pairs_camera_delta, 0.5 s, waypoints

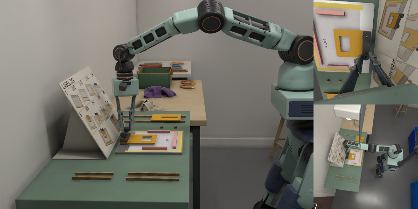R -118 79 1662, 1 97 23, -97 7 -23, 23. Base. Camera 514, -2 -97 -23

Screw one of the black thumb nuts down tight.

position x=+0 y=+0 z=-1 rotation rx=+0.6 ry=+58.3 rz=+13.7 grip=-23 | base forward=+0 left=+0 turn_left=+0.0
